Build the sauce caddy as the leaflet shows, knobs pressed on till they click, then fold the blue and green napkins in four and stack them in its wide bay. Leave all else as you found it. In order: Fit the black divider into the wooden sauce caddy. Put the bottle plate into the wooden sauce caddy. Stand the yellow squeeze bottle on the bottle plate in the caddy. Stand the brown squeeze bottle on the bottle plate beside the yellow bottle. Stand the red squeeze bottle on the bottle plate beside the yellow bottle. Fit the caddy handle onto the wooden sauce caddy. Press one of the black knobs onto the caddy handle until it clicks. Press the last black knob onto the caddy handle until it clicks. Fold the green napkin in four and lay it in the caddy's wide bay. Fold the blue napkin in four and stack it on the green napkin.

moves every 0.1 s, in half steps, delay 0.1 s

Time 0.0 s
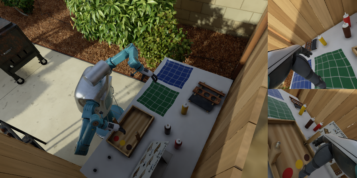C553 R425786364500600499598500480096t515488623i521606624m504606625e360786334 L493762460500600500402500520096t515512623i521394624m504394625e459739533

hold
R500496500 L498494500
R498484500e498486500 L498484500e504504494
R496470502e494472502 L496468500e505500490
R496458502500500498500e488456503 L496456502500500498500e499488488
R498450500e486444501 L496448502e495480486
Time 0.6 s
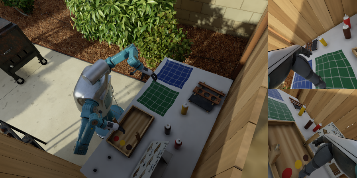C553 R425780364501600499598499480096t515488623i521606624m504606625e359780334 L492756460501600500402501520096t515512623i521394624m504394625e459737531

R500448500e488438499 L500448500e493478486
R500458500e490448501 L502460500e493478489
R500464500e488458501 L500468500e492478493
R500464500e488456503 L498464500e490474493
R500460500e486448503 L500458500e491470491
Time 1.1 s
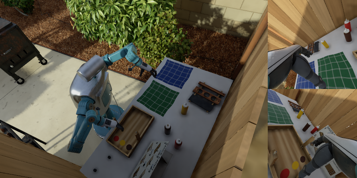C553 R425768364501600500598499480096t515488623i521606624m504606625e355766334 L492744460501600500402501520096t515512623i521394624m504394625e457731528

R500456500e484442503 L500456500e489470489
R500456500e484442503 L500458500e489470491
R502454500e484438503 L502456500e489468489
R502456500e484440503 L502456498e489468489
R500456500e484438503 L502456498e491468489
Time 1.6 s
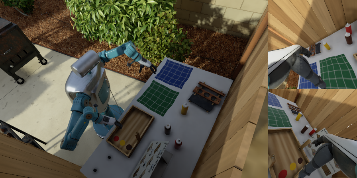C553 R425756364501600499598499480096t515488623i521606624m504606625e351750335 L492732460501600500402501520096t515512623i521394624m504394625e454723526

R502462500e486444503 L502462500e493474489
R502466500e488450503 L502468500e493482488
R502474498500500500500e490460501 L504478498500500502500e493488488
R502488498e494480502 Le499502486
R502498500e498496500
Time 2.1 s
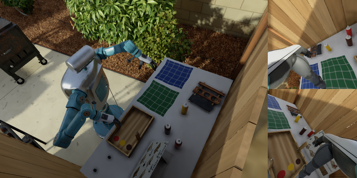C553 R425749364500600499598500480096t515488623i521606624m504606625e348738336 L492725460500600500402500520096t515512623i521394624m504394625e453719522

Re504502500
L502498500
hold
hold
B500501499
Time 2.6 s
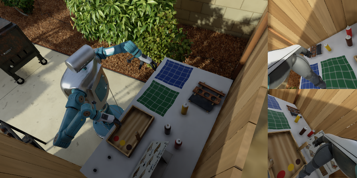C553 R425749364500600500598500480096t515488623i521606624m504606625e348738336 L493725460500600500402500520096t515512623i521394624m504394625e453719522

B501504494
B503509487
B504515478
B506521470
B508527462
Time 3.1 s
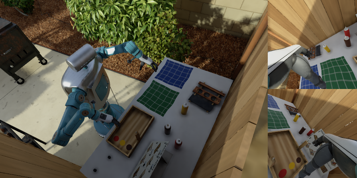C553 R421749365500600500597500474096t515488623i521606624m504606625e342738342 L494725456500600500403500526096t515512623i521394624m504394625e459719521

L500500502 B510532454
B511536447
B513540441
B514544436
B515548431
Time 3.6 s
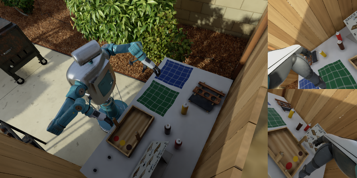C553 R408749371500600500589499455096t515488623i521606624m504606625e326739365 L499725445500600500411500546096t515512623i521394624m504394625e478719516

B517550427
B518552423
R502502498500500502500 B518554421
B518555420
B519555419
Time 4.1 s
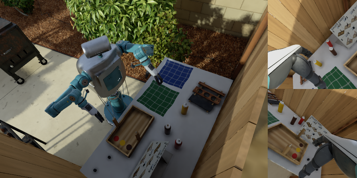C553 R393749384500600499572500430096t515488623i521606624m504606625e313738402 L501725428500600500428500570096t515512623i521394624m504394625e501719502

R500500500 B519555419
B519554420
B518552423
B517551426
B516548429
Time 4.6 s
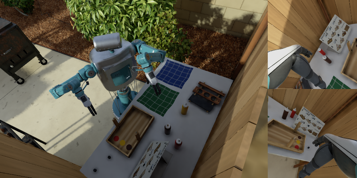C553 R382749400500600500548500412096t515488623i521606624m504606625e311738441 L499725410500600500452500588096t515512623i521394624m504394625e521719481

B515545433
B513542439
B512538446
B510533452
B508528459
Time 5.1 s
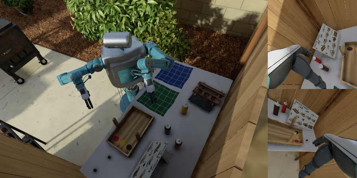C553 R377749415499600500527500404096t515488623i521606624m504606625e317738471 L493725398500600500473500596096t515512623i521394624m504394625e530719462

B507522467
B505517475
B503512483
B501506491
hold
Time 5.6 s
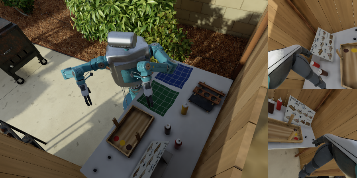C553 R376749420499600500518500402096t515488623i521606624m504606625e321738481 L490725394500600500482500598096t515512623i521394624m504394625e533719454

hold
hold
hold
hold
hold
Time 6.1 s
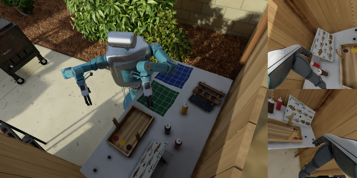C553 R376749420499600500519500402096t515488623i521606624m504606625e321738481 L490725394500600500482500598096t515512623i521394624m504394625e533719454

L502502498m500501500
L518512493500504500500e520502505
L541526487500510500500m500501500e541510511
L566540478500516500500t500496501i500503501m500501500e559526516
L582554471500518500500t500498501i500502501m500502500e567540520
L592560466500520500500t500495501i500504501m500503500
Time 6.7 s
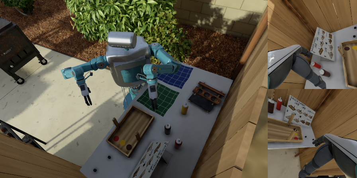C553 R376749420499600500519500402096t515488623i521606624m504606625e321738481 L502734390500600500491500600096t515510624i521396625m504395625e544724457

L596562466500522500500t500499500i500502500
L600564469500524502500
L600566470500524502500t500499500m500502500
L602568477500524500500t500497501i500496499m500501500
L601568487498524498500t500493502i500499499m500502500
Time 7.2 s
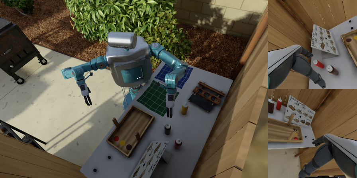C553 R376749420499600500519500402096t515488623i521606624m504606625e321738481 L529751382500600501513499599092t515507624i521402627m504399625e557736464

L600568499498522500500t500499500i500498499
L600570509500522500500t500498500i500499500m500502500
L599570521500524500500t500503499i500499499
L594570532500524500500t500499500i500503500m500502500
L591568546500522500500t500502499i500501499m500501500e541528553
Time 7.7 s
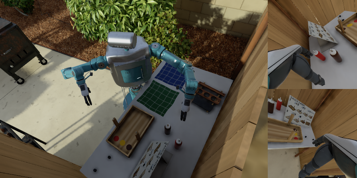C553 R376749420499600500519500402096t515488623i521606624m504606625e321738481 L555769385500600500534500594088t515504625i521401626m504401625e567746473

L587568556500520498500e540528557
L580564567500520500500i500499500e542526563
L573562575500520500500
L571558581500518500500
L566556587500516500500
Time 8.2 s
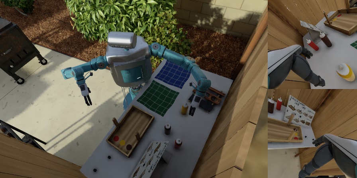C553 R376749420499600500519500402096t515488623i521606624m504606625e321738481 L576786403500600499550501586090t515506624i521401625m504401625e578753491

L564556588502516500500
L564556588502516500500
L562556588502516500500
L562556588500516500500
L559556584500516500500
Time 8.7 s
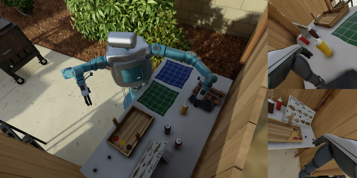C553 R376749420499600500519500402096t515488623i521606624m504606625e321738481 L592801426500600499562500578090t515506624i521401625m504401625e584755509

L551558574502514500500
L533556546502508500500
L517550521
L506532506
hold
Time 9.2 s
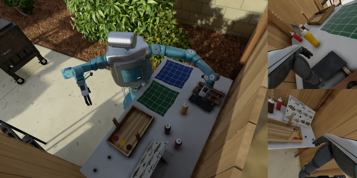C553 R376749420499600500518500402096t515488623i521606624m504606625e321738481 L600813437500600500567500574090t515506624i521401625m504401625e584758513

hold
hold
L498516500500502500500
L498532500
L498546500
L500550500
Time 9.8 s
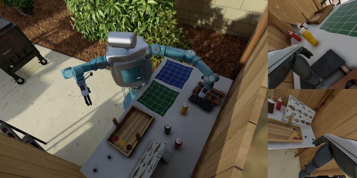C553 R376749420499600500518500402096t515488623i521606624m504606625e321738482 L600818437500600500568500573090t515506624i521401625m504401625e583760512

L500548502
L500538500
L500522500
hold
hold
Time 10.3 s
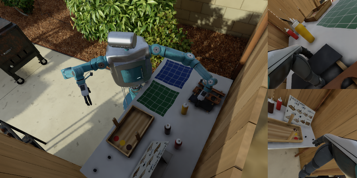C553 R376749420499600500518500402096t515488623i521606624m504606625e321738481 L600827438500600500568500573090t515506624i521401625m504401625e581764510

Lt500496500i500502500m500503500
Lt500490500i500508500m500509500
Lt500487500i500511500m500512500
Lt500487500i500511500m500512500
Lt500497500i500511500m500504500
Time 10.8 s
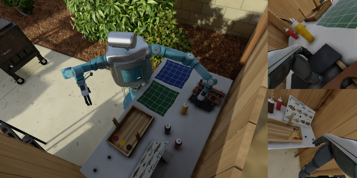C553 R376749420499600500518500402096t515488623i521606624m504606625e321738482 L600827438500600500568500573070t515496624i521411625m504411625e582764510

Lt500493500i500502500m500501500
Lt500485500i500504500m500502499
Lt501478499i500507500m500504499
L500496500i500510501e504490500
L500474500t501481499i500514500m500508500
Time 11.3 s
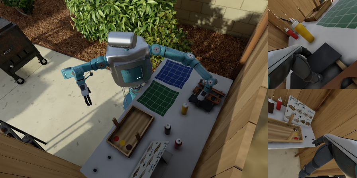C553 R376749420499600500518500402096t515488623i521606624m504606625e321738482 L600827438500600500568500573063t515490624i521410625m504414625e582763510

L500450500t501483499i499516500m500506500
L500442500
L500446500
L500464500t502481498m500501500
hold
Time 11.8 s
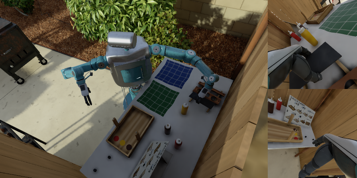C553 R376749420499600500518500402096t515488623i521606624m504606625e321738482 L600815438500600500568500573061t515491624i521413625m504418625e584758513

hold
hold
R492514495494488498500
R485532491490476495500
R475550484484468493500
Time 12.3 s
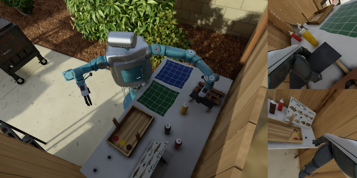C553 R375752419501600496527496404096t515488623i521606624m504606625e323752478 L600815438500600500568500573061t515491624i521413625m504418625e584758513

R469558484482462493500
R471554488484466495500
R477542490486474497500
R488524493492486499500
hold
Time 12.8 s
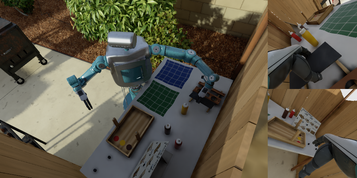C553 R369764416509598485550482415096t515488623i521606624m504606625e333777481 L600815438500600500568500573061t515491624i521413625m504418625e584758513

R500500500
hold
hold
B500498502
B502492508
B504485517
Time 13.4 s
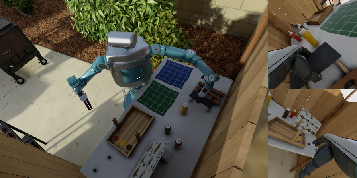C553 R369763415508599485550483415096t515488623i521606624m504606625e332777479 L600815438500600500568500574061t515491624i521412625m504418625e583758514

B506476525
B507468533
B509462541
B512456549
L500500498 B514450555
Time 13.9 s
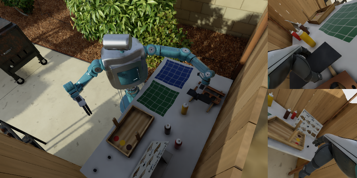C553 R368763399510599486560483422096t515488623i521606624m504606625e323777455 L595815450500600500558500581061t515491624i521413625m504418625e567758524

B515445560
B516440564
B517437568
B518435571
B519434572
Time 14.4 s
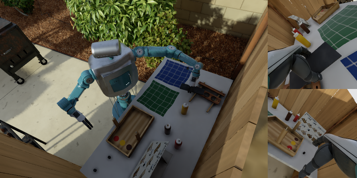C553 R374764367513599489577483439096t515488623i521606624m504606625e316777409 L582815471500600500537500593061t515491624i521413625m504418625e535758537

B520434572
B519434572
B518435571
Lt503481499 B518438568
B517441564
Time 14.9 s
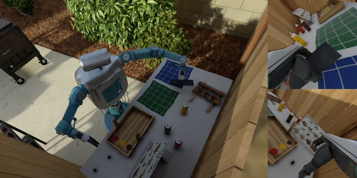C553 R389764333515599493591483462096t515488623i521606624m504606625e322777358 L561815490500600500510500600061t515491624i521413625m504418625e499758541

B515445560
B513451554
B511457548
B510462541
B508469533
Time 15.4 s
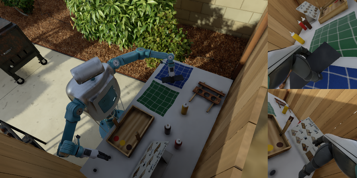C553 R407764311517599497597483482096t515488623i521606624m504606625e335777324 L542815501500600500489500599061t516491625i521412625m504418625e472758537

B505477525
B503485517
B502493508
hold
hold
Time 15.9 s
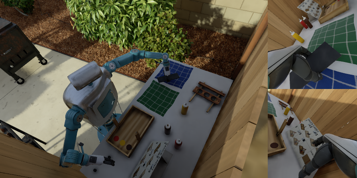C553 R414764304517599498598483489096t515488623i521606624m504606625e340777315 L535815503500600500482500598061t516491625i521412625m504418625e465758536

hold
hold
hold
Lt501481498
hold
